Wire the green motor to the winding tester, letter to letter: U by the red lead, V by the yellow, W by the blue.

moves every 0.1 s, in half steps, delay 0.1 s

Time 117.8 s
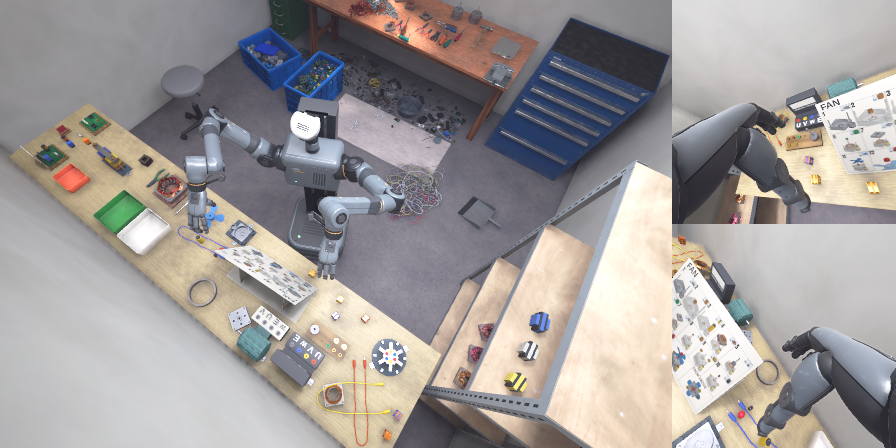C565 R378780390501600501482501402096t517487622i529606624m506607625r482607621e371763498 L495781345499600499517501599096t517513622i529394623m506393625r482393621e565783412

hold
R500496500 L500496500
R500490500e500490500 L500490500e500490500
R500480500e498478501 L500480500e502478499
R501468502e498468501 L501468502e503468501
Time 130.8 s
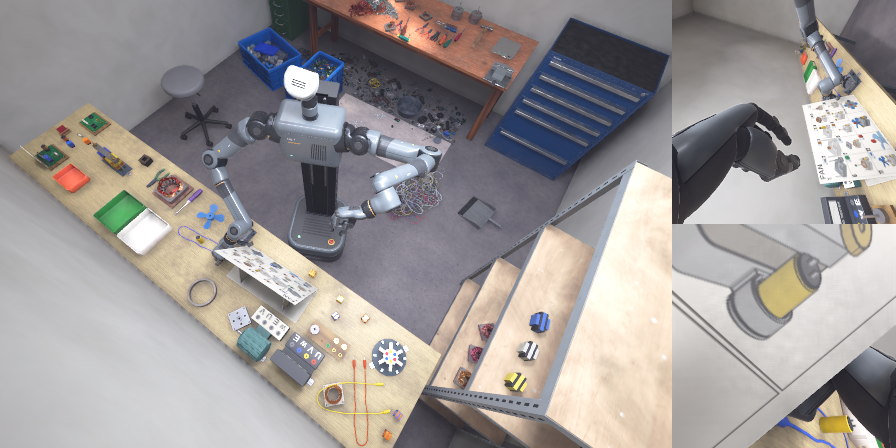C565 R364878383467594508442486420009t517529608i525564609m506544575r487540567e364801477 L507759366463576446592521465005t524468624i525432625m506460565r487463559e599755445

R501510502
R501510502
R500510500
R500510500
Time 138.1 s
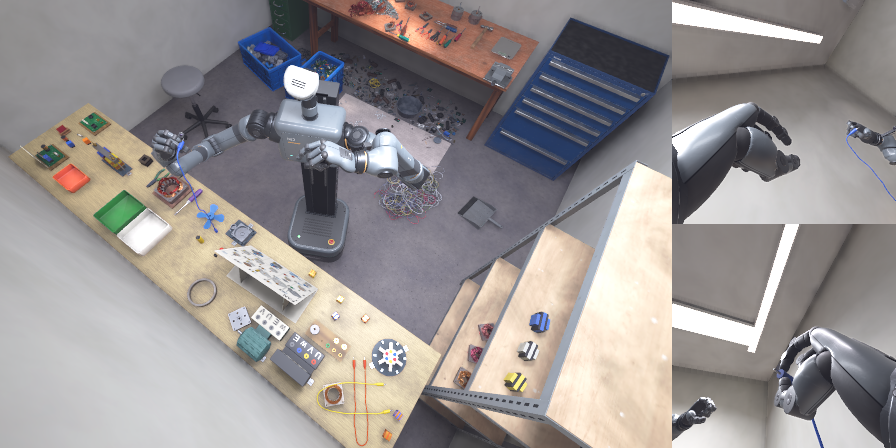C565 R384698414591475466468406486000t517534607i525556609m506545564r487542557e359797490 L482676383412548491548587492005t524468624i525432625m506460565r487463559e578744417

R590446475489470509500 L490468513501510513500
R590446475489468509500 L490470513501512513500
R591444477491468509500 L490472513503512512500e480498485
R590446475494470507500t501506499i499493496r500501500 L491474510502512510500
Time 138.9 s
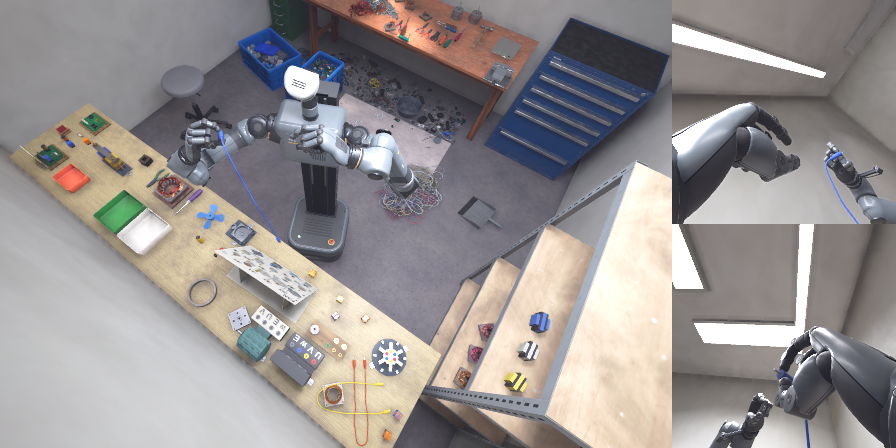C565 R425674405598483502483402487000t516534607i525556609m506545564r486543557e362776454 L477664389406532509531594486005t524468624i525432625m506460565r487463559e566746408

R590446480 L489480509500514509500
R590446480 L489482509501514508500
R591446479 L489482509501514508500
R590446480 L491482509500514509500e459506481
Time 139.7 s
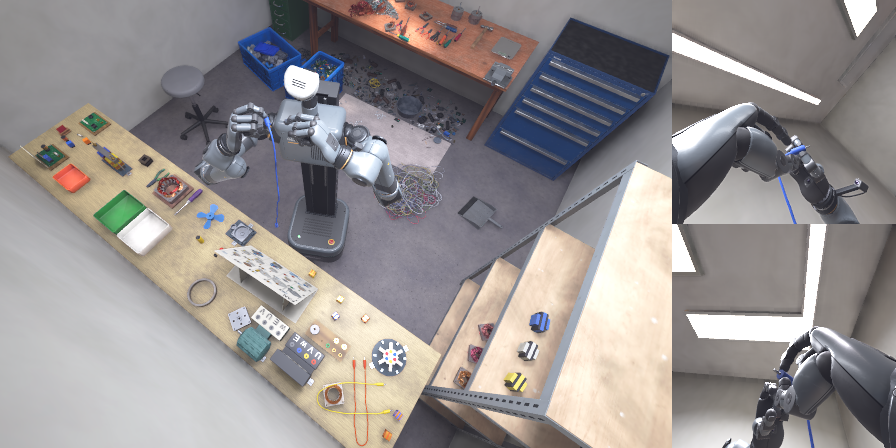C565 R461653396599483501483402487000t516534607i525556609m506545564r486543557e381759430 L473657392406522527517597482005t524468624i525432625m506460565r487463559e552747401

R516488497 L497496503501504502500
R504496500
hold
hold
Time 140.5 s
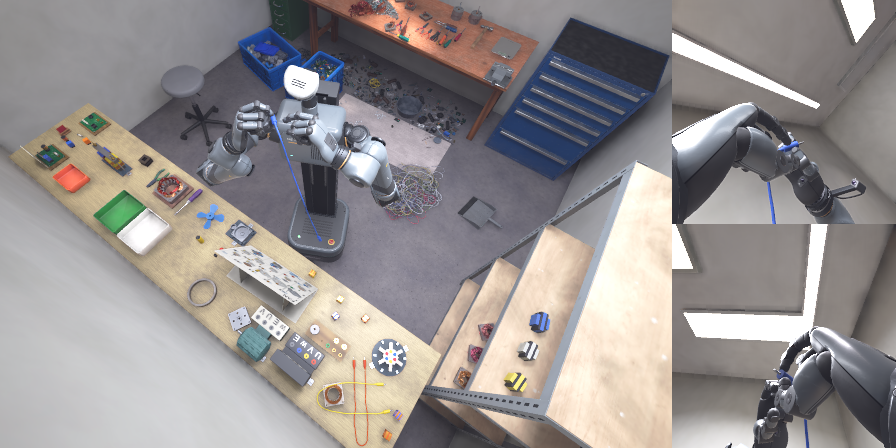C565 R463652396598482501483402487000t516534607i525556609m506545564r486543557e383758428 L473656392407521529516597482005t524468624i525432625m506460565r487463559e551747401

L500500500
hold
hold
hold
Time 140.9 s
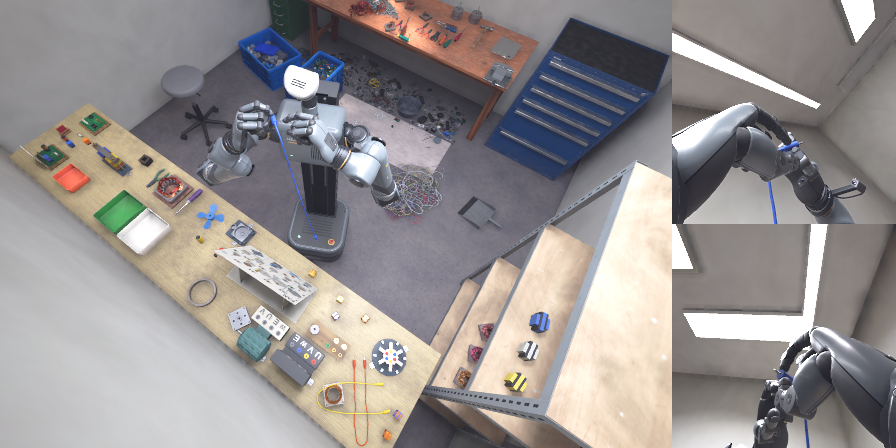C565 R463652396598482501483402487000t516534607i525556609m506545564r486543557e383758428 L473656392407521529516597482005t524468624i525432625m506460565r487463559e551747401

hold
hold
Rt502506497
hold
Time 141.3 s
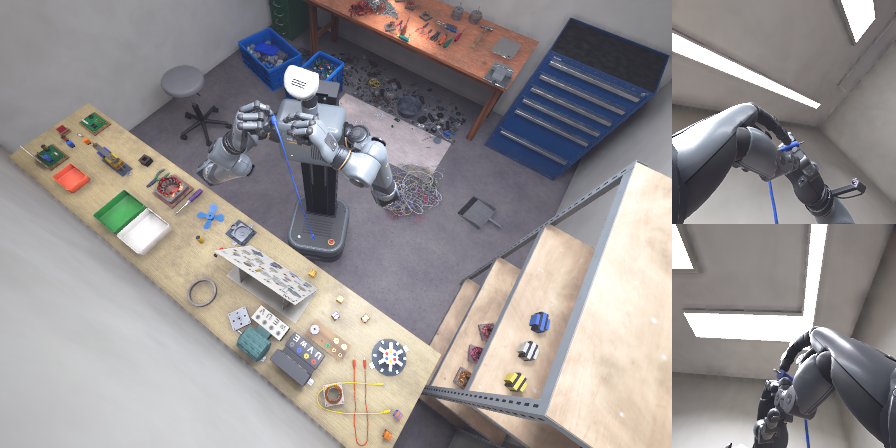C565 R463652396598482501483402487000t517534607i525556609m506545564r486543557e383758428 L473656392407521529516597482005t524468624i525432625m506460565r487463559e551747401

hold
hold
hold
hold
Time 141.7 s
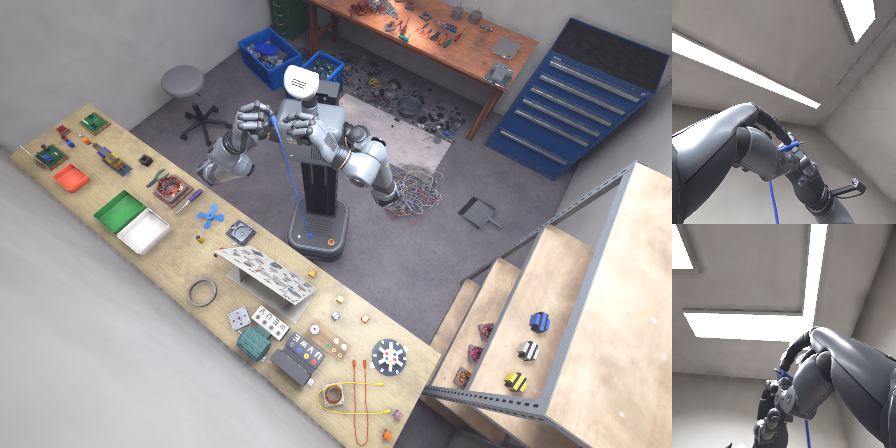C565 R463652396598482501483402487000t517534607i525556609m506545564r486543557e383758428 L473656392407521529516597482005t524468624i525432625m506460565r487463559e551747401

hold
hold
hold
hold
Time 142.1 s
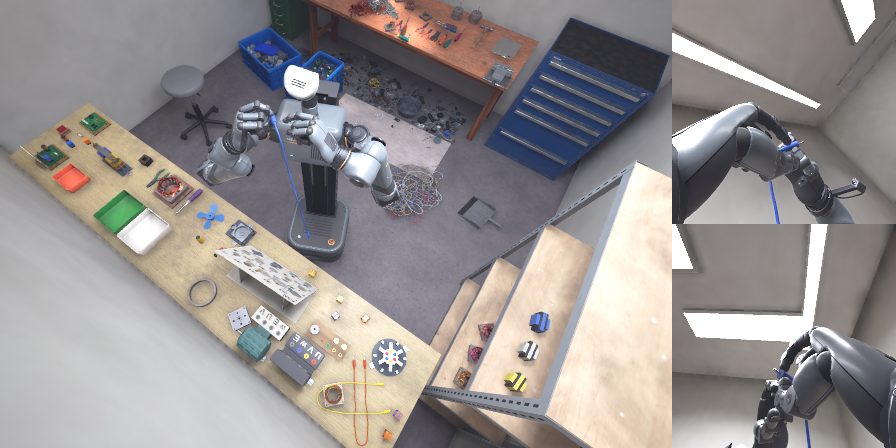C565 R463652396598482501483402487000t517534607i525556609m506545564r486543557e383758428 L473656392407521529516597482005t524468624i525432625m506460565r487463559e551747401

hold
hold
hold
hold
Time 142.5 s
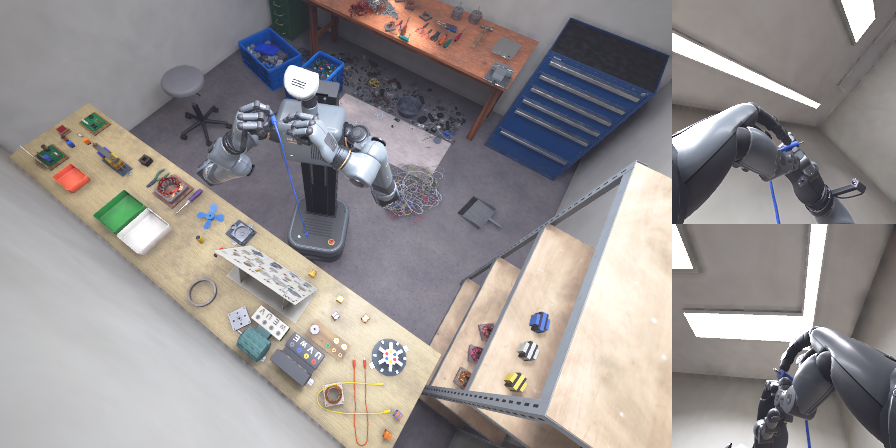C565 R463652396598482501483402487000t517534607i525556609m506545564r486543557e383758428 L473656392407521529516597482005t524468624i525432625m506460565r487463559e551747401

hold
hold
hold
hold
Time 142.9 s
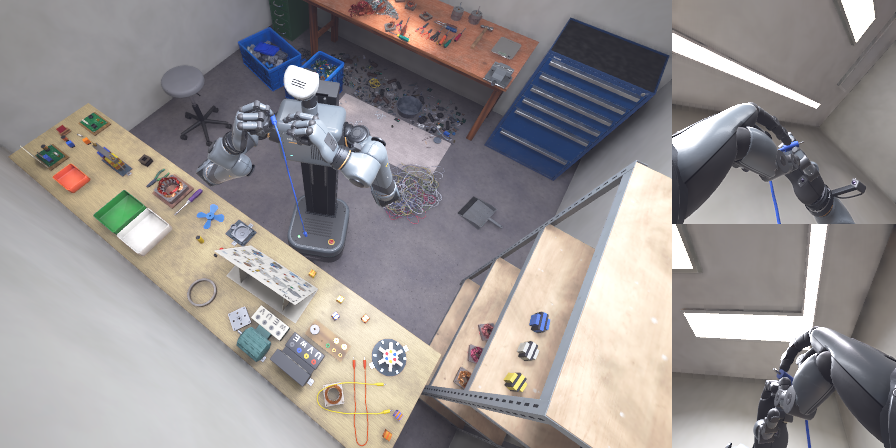C565 R463652396598482501483402487000t517534607i525556609m506545564r486543557e383758428 L473656392407521529516597482005t524468624i525432625m506460565r487463559e551747401

hold
hold
hold
hold
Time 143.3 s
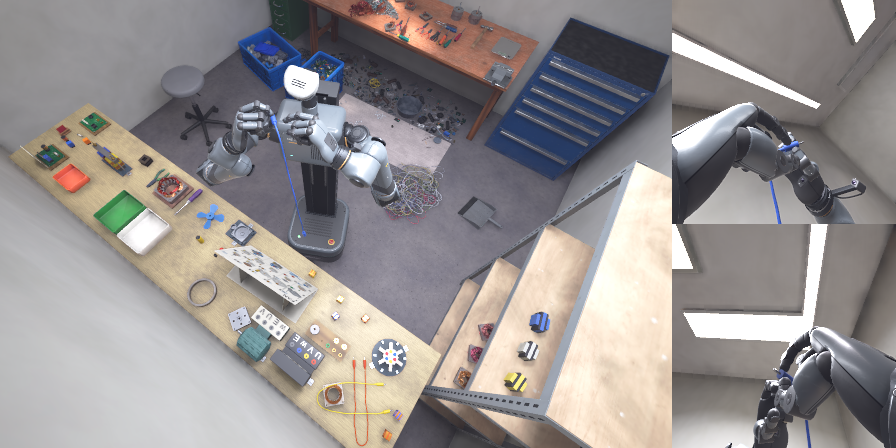C565 R463652396598482501483402487000t517534607i525556609m506545564r486543557e383758428 L473656392407521529516597482005t524468624i525432625m506460565r487463559e551747401

hold
hold
hold
hold
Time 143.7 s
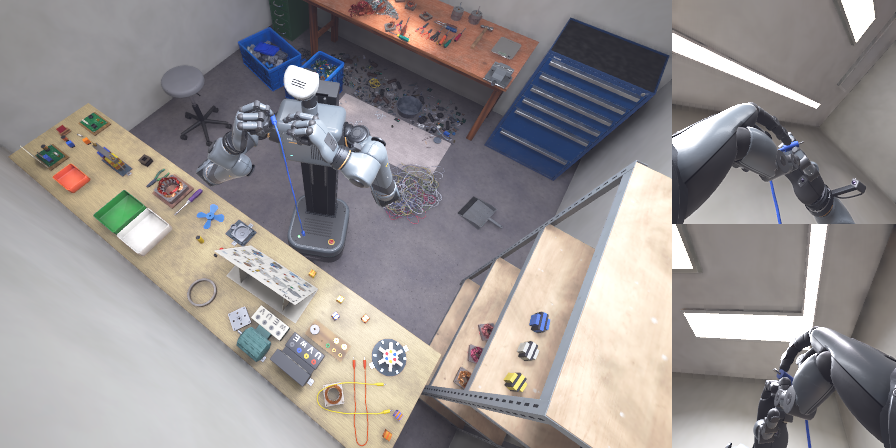C565 R463652396598482501483402487000t517534607i525556609m506545564r486543557e383758428 L473656392407521529516597482005t524468624i525432625m506460565r487463559e551747401

hold
hold
hold
hold
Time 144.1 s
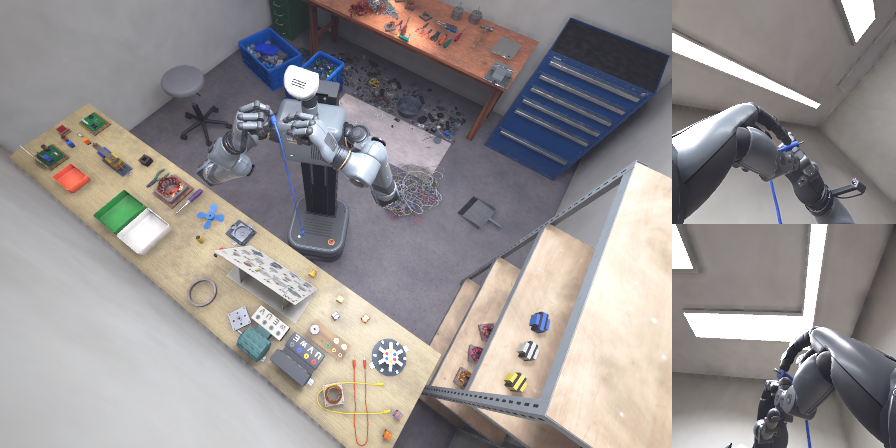C565 R463652396598482501483402487000t517534607i525556609m506545564r486543557e383758428 L473656392407521529516597482005t524468624i525432625m506460565r487463559e551747401

hold
hold
hold
hold
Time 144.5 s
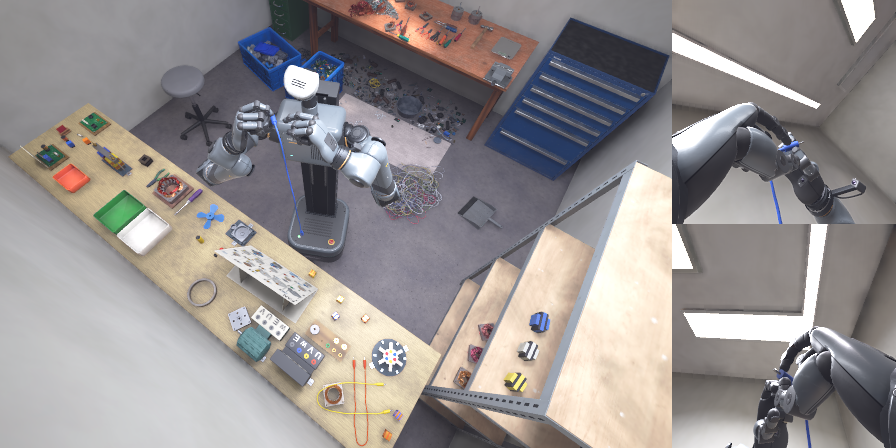C565 R463652396598482501483402487000t517534607i525556609m506545564r486543557e383758428 L473656392407521529516597482005t524468624i525432625m506460565r487463559e551747401

hold
hold
hold
L495494502503500501500
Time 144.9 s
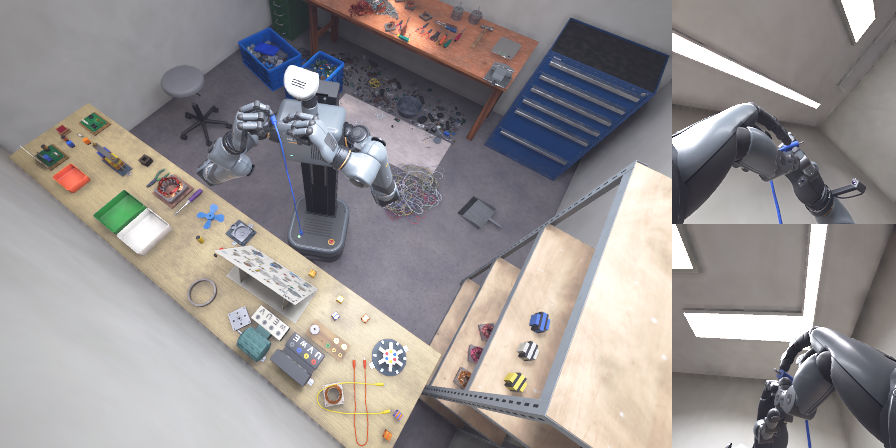C565 R463652396598482501483402487000t517534607i525556609m506545564r486543557e383758428 L473656392407521529516597482005t524468624i525432625m506460565r487463559e551747401

L488488503505500502500
L482484504511500504500
L477480504513500505500
L474484501511500504500
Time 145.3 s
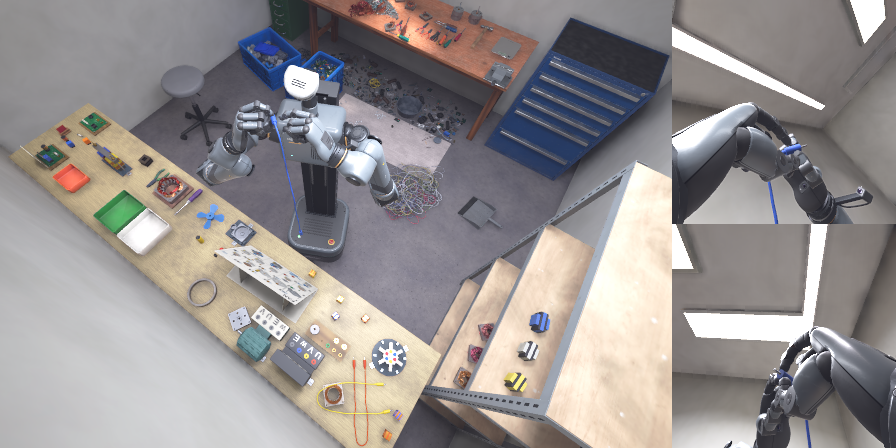C565 R463652396598482501483402487000t517534607i525556609m506545564r486543557e383758428 L469653393406517530514598488005t524468624i525432625m506460565r487463559e549746401

L475490498
L480496496503500501500
L485500496
hold
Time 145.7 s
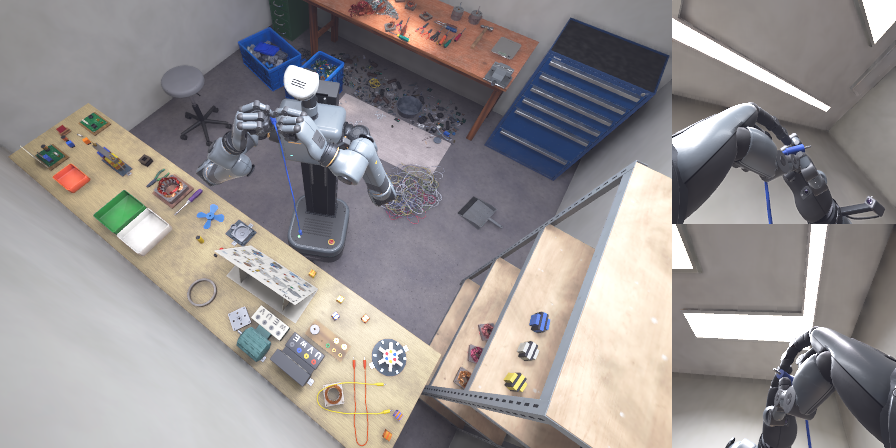C565 R463652396598482501483402487000t517534607i525556609m506545564r486543557e383758428 L465652392406515531513599491005t524468624i525432625m506460565r487463559e547745400

hold
hold
hold
hold
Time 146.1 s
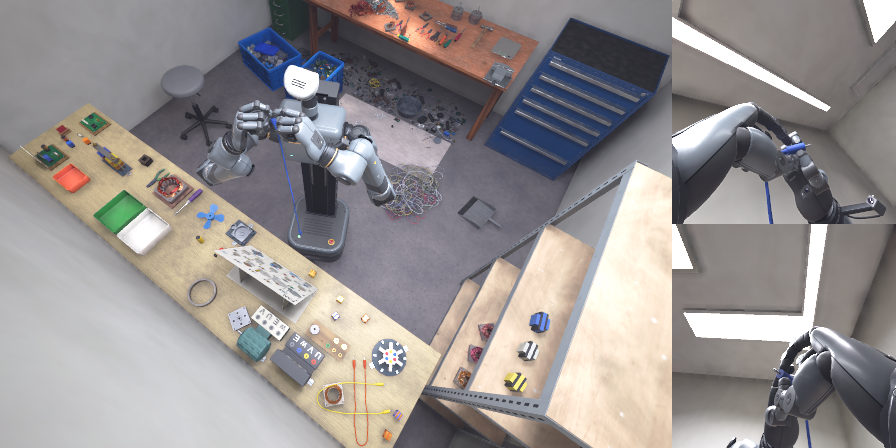C565 R463652396598482501483402487000t517534607i525556609m506545564r486543557e383758428 L464651392406515531513599491005t523468624i525432625m506460565r487463559e546745400

hold
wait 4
Lt501485497i499507501
Li499515496
Li499515495
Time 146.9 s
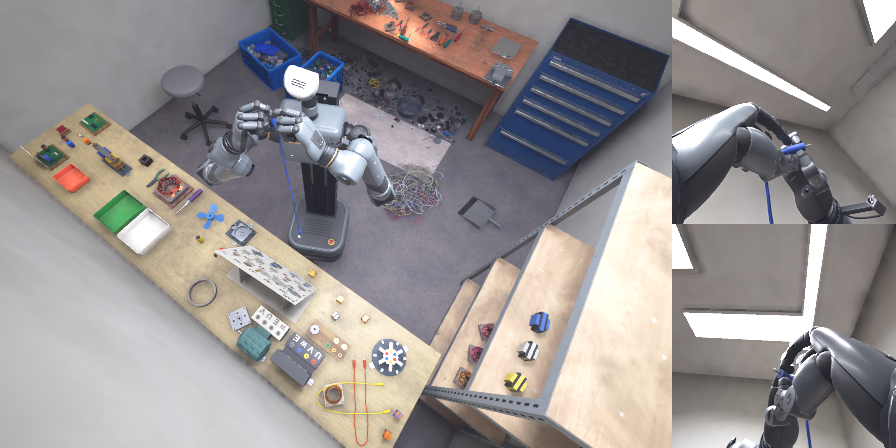C565 R463652396598482501483402487000t517534607i525556609m506545564r486543557e383758428 L464652392406515531513599491000t523463623i525435626m506460565r487463559e546745400

Lt503484495i499515495
Lt504477491i499515495
Lt505478491
Li499516494
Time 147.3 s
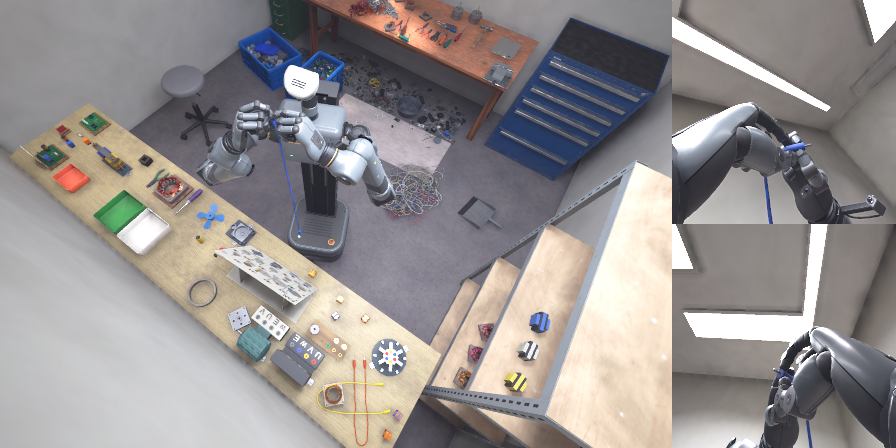C565 R463652396598482501483402487000t517534607i525556609m506545564r486543557e383757428 L464652392406515531513599491000t523461624i525437625m506460565r487463559e546745400

hold
hold
Rt501504499i500495497
R497502499t500501500i500499500
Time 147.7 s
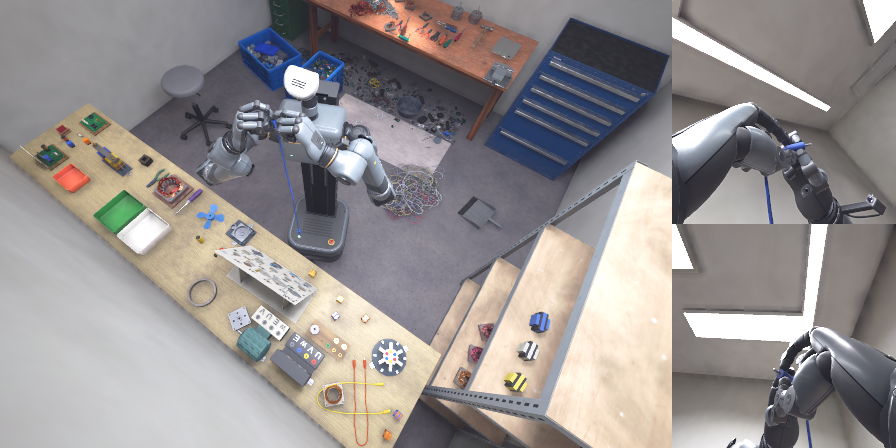C565 R463652396598482501483402487000t517534607i525556609m506545564r486543557e383757428 L464652392406515531513599491000t524460624i525437625m506460565r487463559e546745400

R496502500t500499500i500501500
R493502499t500498500i500501500
R477502493t500497500i500502499
R459506486t499496500i500502499e486506508
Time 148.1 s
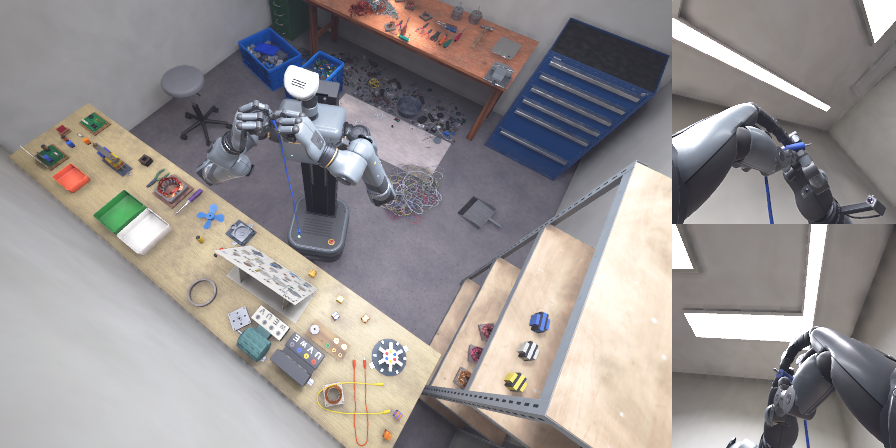C565 R462652396598483501483402487002t518533607i525559610m506545564r486543557e381758429 L464652392406515531513599491000t524460623i525437625m506460565r487463559e546745400

R444520481495500504500t499493502i501508500m500499503r500499502e477508517
R437538478489502509500t500489501i501512500m500500506r500498506e464504527
R442558478481502517500t500485501i501516500m500500506r500497507 L497500499
R452574482475502522500t500489502i501514501m500500506r500498506
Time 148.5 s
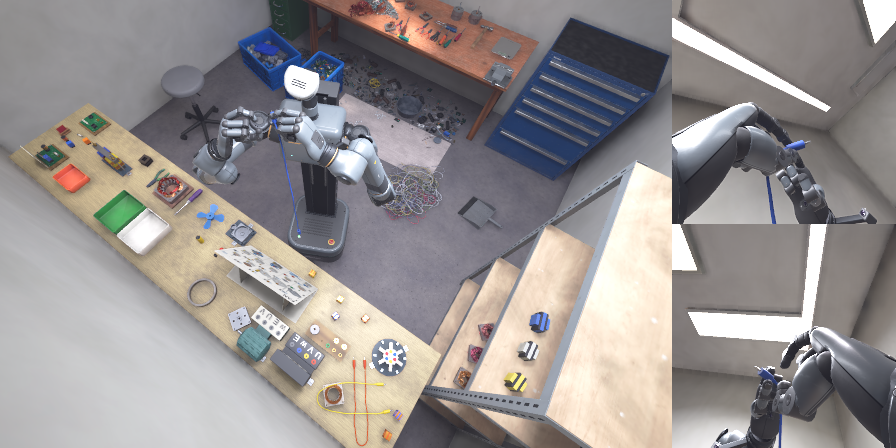C565 R450659391599487500487401493016t517524608i526568609m506544568r487541560e374759435 L464652392406515531513599491000t526460623i525436625m506460565r487463559e546745400

R462578484472504526500t500492501m500500505r500500504
R467582484473504527500m500499504r500500503
R473582488473504527500m500500503
R478582490475504527500
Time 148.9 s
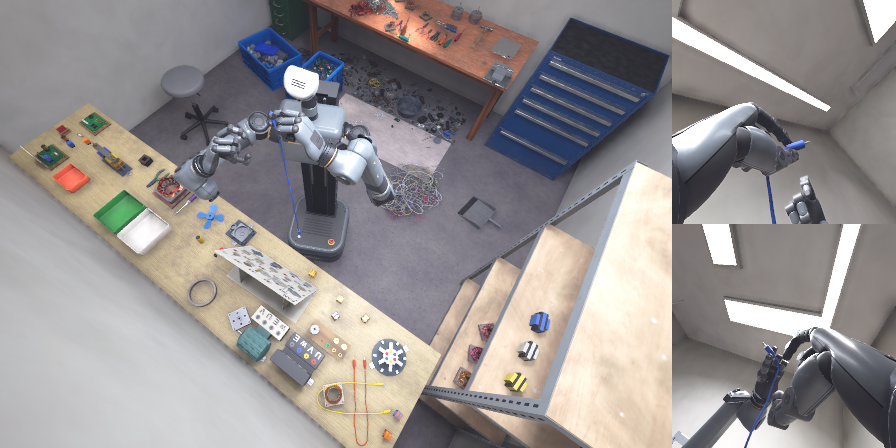C565 R441677387600506498506401513031t517514609i527579610m506544574r487540566e369760440 L464651392406515531513599491000t526460623i525436625m506460565r487463559e546745400

R484582494475502527500
R492582497475502527500
R499584498473504527500
R503582501472504526500
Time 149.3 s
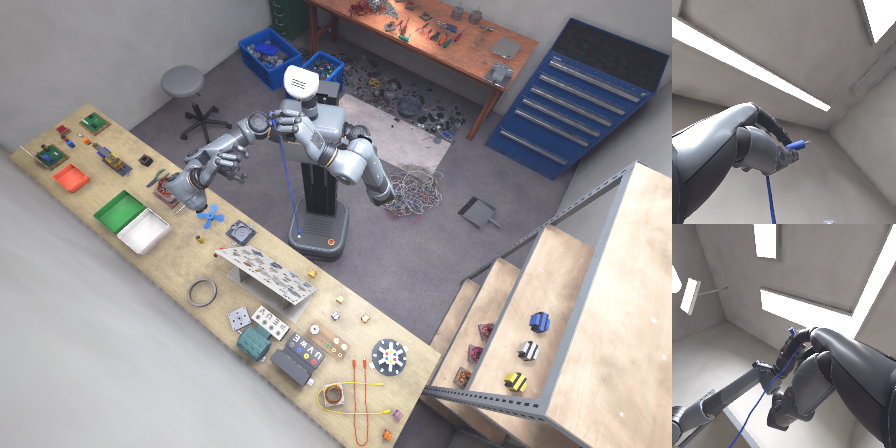C565 R438696386597524492526409532032t517513609i527579610m506544575r487540566e366761443 L464651392406515531513599491000t526460623i525436625m506460565r487463559e546745400

R504584500474502525500
R504584500475502527500
R504584500475504527500
R505584502472504526500
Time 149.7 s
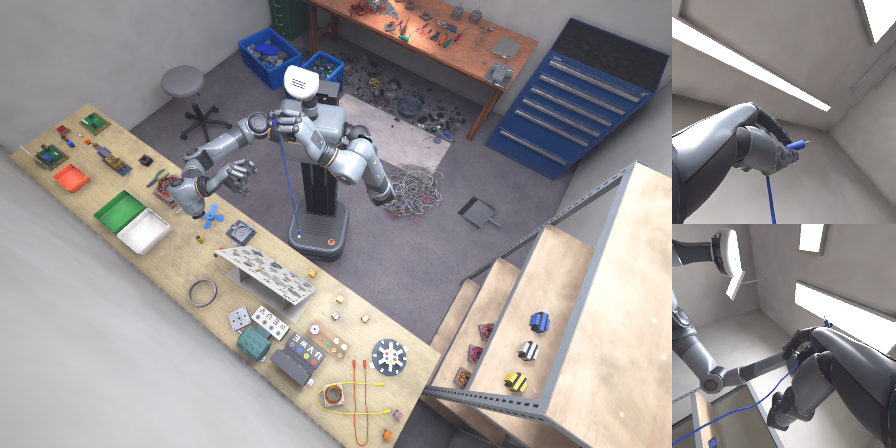C565 R439715386590540482543424548032t517513609i527579610m506544575r487540566e364764447 L464651392406515531513599491000t526460623i525436625m506460565r487463559e546745400

R503584503472504526500
R503584503475504527500
R505584502475504527500
R508584503475504527500
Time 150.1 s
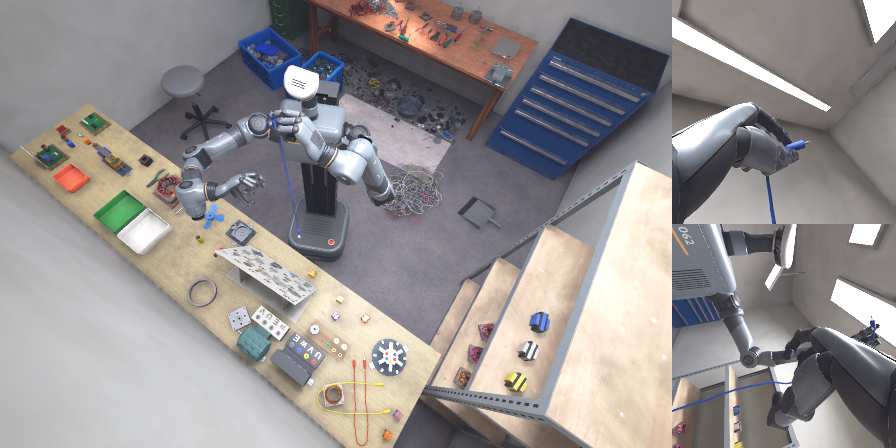C565 R439735386581551470558445560032t517513609i527579610m506544575r487540566e361766452 L464651392406515531513599491000t526460623i525436625m506460565r487463559e546745400

R512584503475504527500
R518584505474504525500
R524586509472504526500
R529584511474502525500
